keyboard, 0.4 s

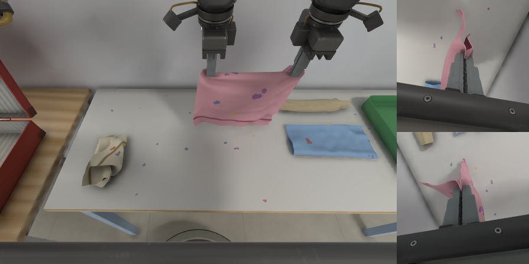R 246 306 402, 0 100 5, 0 5 -100, 2. L 31 306 404, 0 100 4, 1 -4 100, 2. Base. Head 0 55. Camera 567, 0 82 57, 100 0 0

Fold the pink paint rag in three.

-
